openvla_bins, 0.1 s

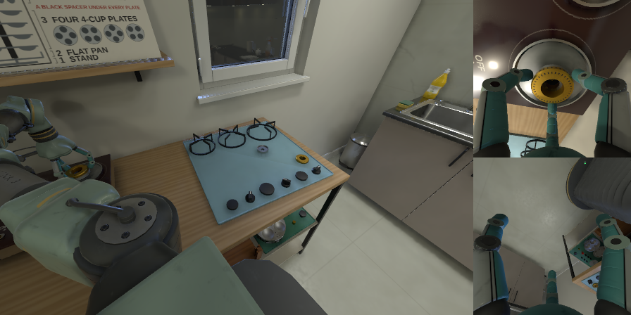R 454 276 68, 0 77 64, -64 -50 59, 142, tips 0 -82 147, 71 41 147, -71 41 147. L -600 50 647, 1 76 65, -96 -18 23, 70, tips 0 44 146, 37 -21 146, -37 -21 146. Base. Head 50 40. Camera 558, 0 -76 -65

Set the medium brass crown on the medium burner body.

128 128 128 128 128 128 255 128 128 128 128 128 128 128 128 128 128 126 127 128 128 128 137 128 132 128 132 126 128 125 126 128 128 128 128 128 128
